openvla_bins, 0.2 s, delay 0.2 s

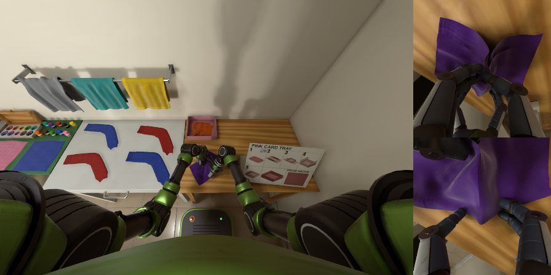R 54 234 945, -6 48 88, 68 -63 39, 57, tips 0 -38 145, 12 37 147, -12 37 147. L -18 167 949, 13 64 75, 65 -63 43, 0, tips 0 6 141, 12 -7 144, -12 -7 144. Base. Head 0 57. Camera 950, 0 -54 -84

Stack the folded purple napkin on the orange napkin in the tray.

128 129 130 126 129 128 114 128 128 128 128 128 128 128 128 128 128 128 128 128 128 128 0 128 128 128 128 128 128 128 128 128 128 128 128 128 128
